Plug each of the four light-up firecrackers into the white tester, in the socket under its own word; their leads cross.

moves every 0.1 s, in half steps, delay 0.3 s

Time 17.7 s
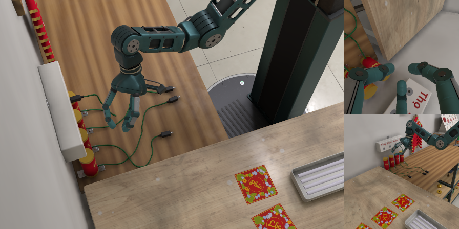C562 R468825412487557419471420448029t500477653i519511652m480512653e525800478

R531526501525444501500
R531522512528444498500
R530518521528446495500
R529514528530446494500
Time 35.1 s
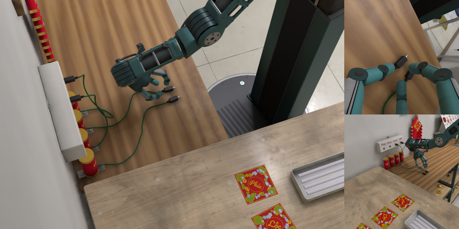C562 R492864471561577519563468429029t500477652i520511653m480512652e524796477

R518514499
R535526500501502501500
R534528501
R518524502
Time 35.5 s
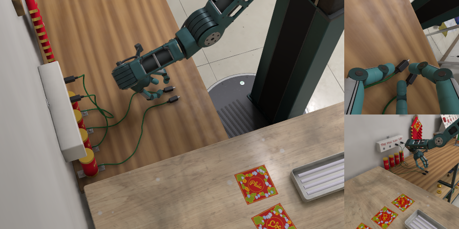C562 R493865471560578520564468430029t500477652i520511653m480512652e526798478

R507518502
R501512501
Rt500498501
Rt500503501i495497500m503498501
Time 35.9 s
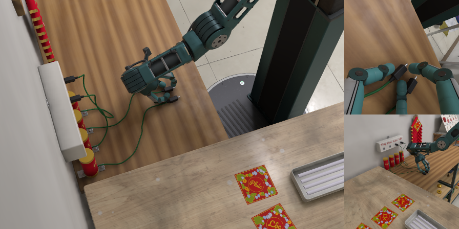C562 R498869472560578520564469429028t500478652i520511653m480511652e530801479

hold
Rt500503501m503498501
R503508500t500503501i495497500m503498501
Rt500503501i495497500m504498501
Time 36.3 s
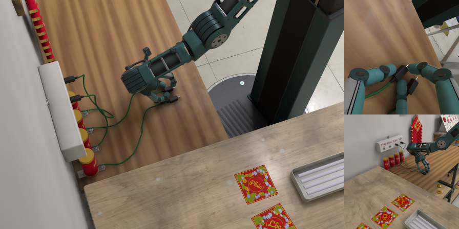C562 R497870472559578520564469429021t500482652i517510653m484509652e530801479

Rt500498501i495497500m499501500
Ri495497500
Ri495497500
Rt500505498i492495496m508496497
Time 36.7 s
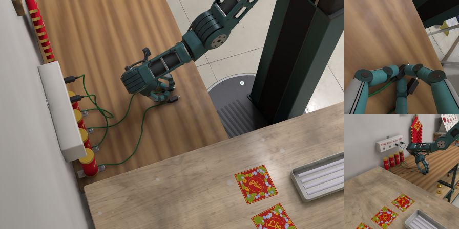C562 R497870472559578520564469430013t500485652i511507653m486508653e529801478

hold
R503504500
R501494499
R497484500t500505498i493496496
R489472497t500506497m509495495
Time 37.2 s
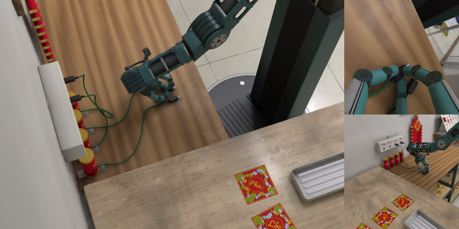C562 R497870472560578520564469430012t500485652i510506653m486508652e529801478

R486472497t500508497i498499499m510494495
R492484497t500509496i498499499m511493494
Ri497498498m512492493
Rt500510495i496498498m512491493
